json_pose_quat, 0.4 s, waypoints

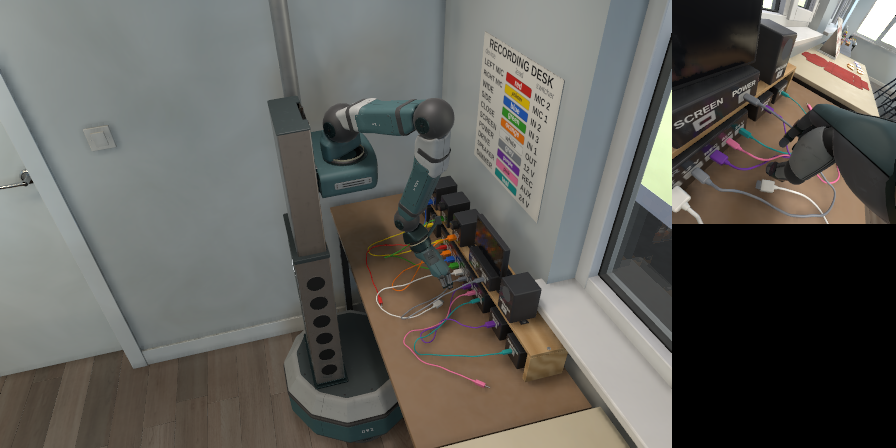R 284 -289 119, 33 12 -94, 10 -99 -9, 17, tips 15 25 125, 15 69 125, 7 44 74. Base. Camera -186 -1339 1219, 11 79 -60, 97 -21 -9
{"arm": {"position": [0.284, -0.289, 0.119], "rotation": [0.051, -0.983, -0.044, -0.170], "gripper": 0.017, "thumb": [0.015, 0.025, 0.125], "index": [0.015, 0.069, 0.125], "middle": [0.007, 0.044, 0.074]}, "base": [0.000, 0.000, 0.000]}

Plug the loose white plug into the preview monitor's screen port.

{"arm": {"position": [0.238, -0.284, 0.051], "rotation": [0.009, -0.989, -0.104, -0.105], "thumb": [0.015, 0.025, 0.124]}}
